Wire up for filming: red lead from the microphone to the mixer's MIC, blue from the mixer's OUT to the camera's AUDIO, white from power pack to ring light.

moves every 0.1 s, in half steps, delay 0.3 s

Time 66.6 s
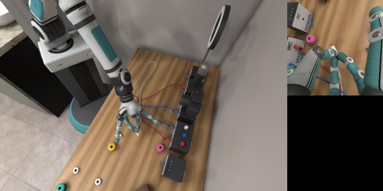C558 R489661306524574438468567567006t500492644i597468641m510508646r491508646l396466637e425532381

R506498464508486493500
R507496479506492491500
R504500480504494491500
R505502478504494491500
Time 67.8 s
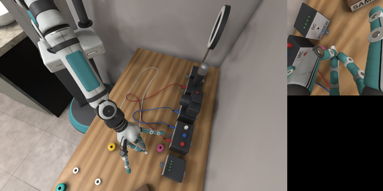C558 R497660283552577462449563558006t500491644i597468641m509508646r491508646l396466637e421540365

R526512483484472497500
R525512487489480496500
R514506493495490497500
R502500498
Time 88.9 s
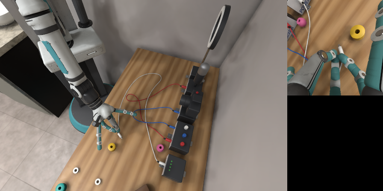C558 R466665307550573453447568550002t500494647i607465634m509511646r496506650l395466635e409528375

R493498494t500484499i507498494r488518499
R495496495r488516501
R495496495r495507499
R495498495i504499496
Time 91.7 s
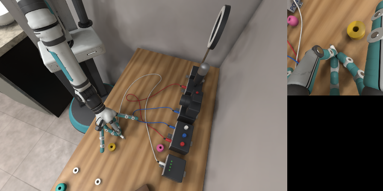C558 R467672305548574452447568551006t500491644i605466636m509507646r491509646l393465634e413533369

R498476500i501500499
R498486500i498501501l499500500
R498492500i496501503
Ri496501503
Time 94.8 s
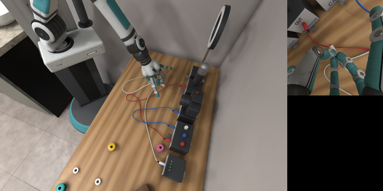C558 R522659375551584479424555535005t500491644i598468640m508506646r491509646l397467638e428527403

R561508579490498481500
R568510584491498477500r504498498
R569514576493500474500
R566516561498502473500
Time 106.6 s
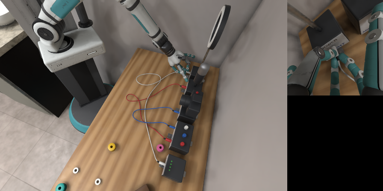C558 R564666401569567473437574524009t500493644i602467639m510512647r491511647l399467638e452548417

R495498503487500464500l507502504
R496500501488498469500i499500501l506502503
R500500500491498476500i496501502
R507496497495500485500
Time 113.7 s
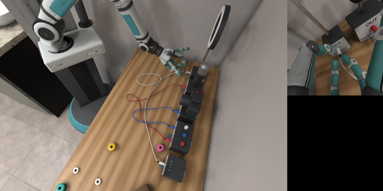C558 R556656402586538467465593513028t500478647i613463629m513518646r487518647l388464629e450545420

R523504497512500529500
R517502498509500523500
R513504499507500516500
R509506498504500509500
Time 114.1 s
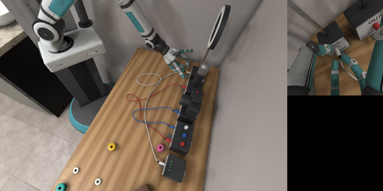C558 R561658401577556470448583520028t500478647i613463629m513518646r487518647l388464629e449543418

R502514498501500504500
R498518500
R496520501
R498516500
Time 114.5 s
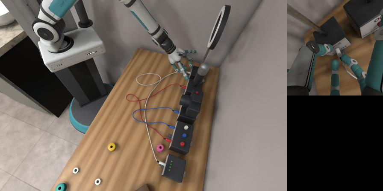C558 R565660401570566473438575524028t500478647i613463629m513518646r487518646l388464629e450545417

R498510500
R496506499t500502500m499499500r501499500
R496504501t500505500m497496500r503496500
R496502501t500508500m495494500r505493500
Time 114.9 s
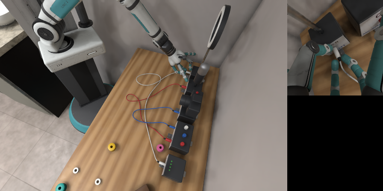C558 R565665401569567473438574524028t500478647i613463629m513518646r487518646l388464629e452547417

R496500501t500506500m494492500r506492500
Rt500505500m497496500r503496500
Rt500502499m499499499r501499499
R498494500t500503498i497501503m498498497r503498497l502501502
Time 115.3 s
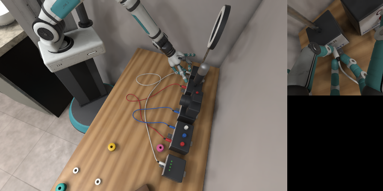C558 R565666401569567473438574524023t500481647i613463629m512516647r488516647l388464629e453548417

R500494500i494502505m497497497r503497497l505502505
R500494498t500503499i494502505m496496498r504496498l506502505
R500494498i494502505l506502505
Ri494502505l505501504
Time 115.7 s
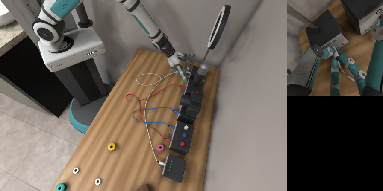C558 R564666401569567473438574524013t500487646i613464629m510513647r490512647l388464630e453548417

Ri494502505l506502504
Ri495502504
Ri497501502
R498496498499500496500t500502498m496494496r505494496l504501503
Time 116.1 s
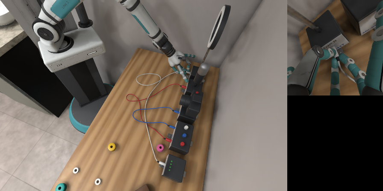C558 R564666401569567473437574524011t500490645i605466635m509513647r491512647l394466635e453548417

R496498499493500484500t500505497i498500501m494492495r506492495l506502504
R496498501489500473500t500505497i496501502l507502504
R495498503489500467500i495502503r507493495
R495500503487500466500i494502503l504501502
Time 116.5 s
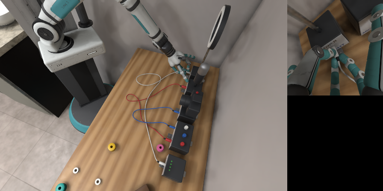C558 R564666401570567473438575524011t500491644i600468639m509512647r491512647l400468639e453548417

R495502503488500469500i494502503l504501502
R500500502491500476500l504501502
R509496498495500487500i496501502m494494496
R517492496497500493500t500500499i498500501m494496497r505496497l501500500
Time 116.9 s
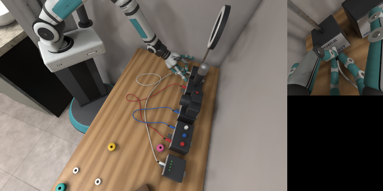C558 R564666401581548468455587517007t500494643i596469642m509511646r491510647l407470643e455551419

R518490494i500499500l499500499
Rt500501500i501500500m493495496r506495496
Rt500502500m494493496r506494496l499500500
R513492495i499501500
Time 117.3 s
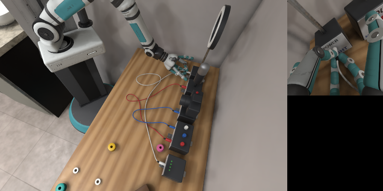C558 R564667401586538467464592514007t500494643i591470644m510511646r491510646l410471645e457555419

Rt500502499i498501501l501500501
R511492494
Rl502501501
R516492493i499500500
R521490490
Rm493493495
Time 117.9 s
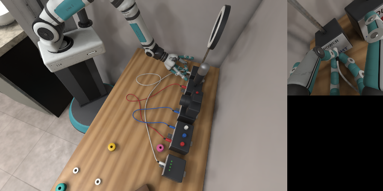C558 R564666401586538467464592514007t500494643i590471645m510511646r491510646l410471645e458555419

Rm491493494r507493495
Rt500499500
Rm491493495
Rr508494496
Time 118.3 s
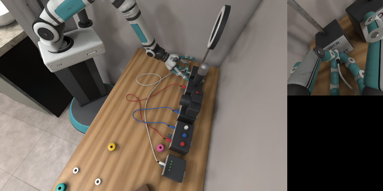C558 R566666400586538467465592514007t500495641i589471645m511511646r490510646l411471645e458556419

hold
R507490495r508495496
R511490494
R516490491
Rt500500501
Rt500501500m492493495r507494495
hold
Rr507494496
Rm494495497r505495497
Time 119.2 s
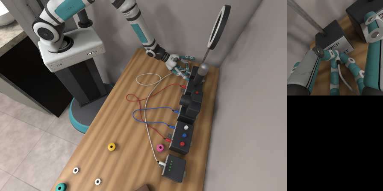C558 R566666400586538467464592514008t500494642i589471645m511511646r490510646l411471645e458556419

R507490495m498498499r502498499
R503492497t500499500m501500500r501500500
R498492498r500501500
R494492499t500498500m500500499
R487490501t500498500r500500499
R483488504t500496500m501502499r500501498
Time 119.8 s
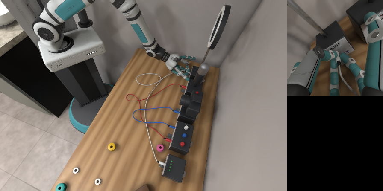C558 R567666400586537466465593514009t500495642i589471645m512513647r489511647l411471645e458556419

R478478507t500491502i508498496m502506500r499504498l492497496
R474470509t500489503i515495491r499506499l485495491
R472462506t500490504m500504501r499504501l485495491
R472462504t500493503i512496492m499501500r500502501l487496491
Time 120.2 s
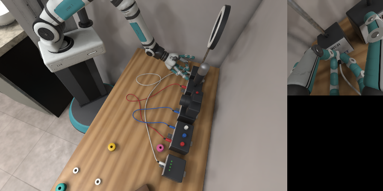C558 R565664400587537466466593513014t500491642i589471645m513514646r487513646l411471645e457554419

R481474502i509497494l490497492
R492490500i507498494l493497494
Ri505498495l495498495
Rt500499500
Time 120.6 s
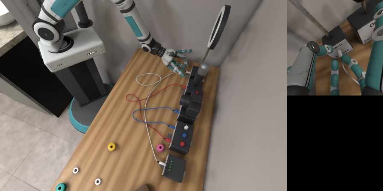C558 R559656402587537466466593513028t500480646i605466635m514518647r487518646l394466635e452547420

R500498500t500497500i504499496m501501500r499502500
R506506499t500497500i504499496m501502500
R515516497499500496500t500497500i506498494l498499498
R519520496i504499496
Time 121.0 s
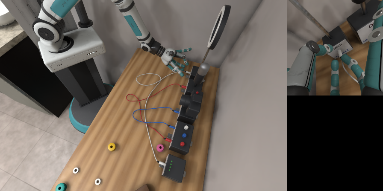C558 R559656402587537466465593513028t500479646i608465633m513518646r487518646l389464631e451546420

R517518496499500496500
R511518496498500498500i504499496l496499496
R505522497i504499496
R500526498
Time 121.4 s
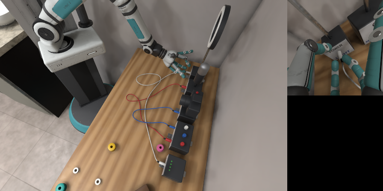C558 R562659401587536466467593513033t500475646i609464632m514520646r486519646l391464633e454550420

R500526500
R496522501
R493516503t500501500m499499500r501499500
R493508503t500504500m497496500r503496500
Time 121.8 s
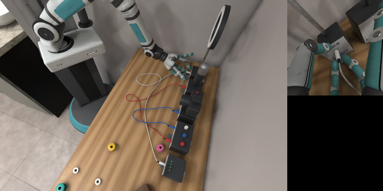C558 R564665401587535466468594512033t500475646i609465633m514520647r486520646l391464632e457555419

R493502503
Rt500504500m497496500r503496500
R496498501t500504500m497496500r503496500
Rt500504500m497496500r503496500
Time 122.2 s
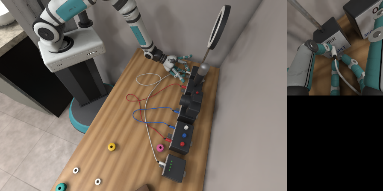C558 R564669401587534466468594512029t500477646i609465633m513518647r487518647l391464632e459558420

Rt500504500m497496500r503496500
Rt500505500m497495500r503496500
R496496499t500505500m497495500r503496500
R498494500t500499500m497495500r503496500
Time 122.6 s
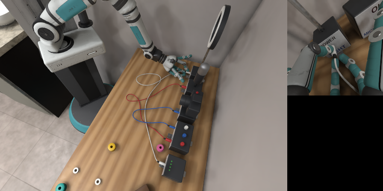C558 R563669401587535466468594512018t500482646i609465633m510514647r490513647l391464632e459558420

Rt500498500m496495500r503495500
R500496500t500498500m495494501r501498500
R502494498t500506498i503499497m496496497r503496497l497499497
R509492496t500515493i501499499m492490491r508490492l499500499
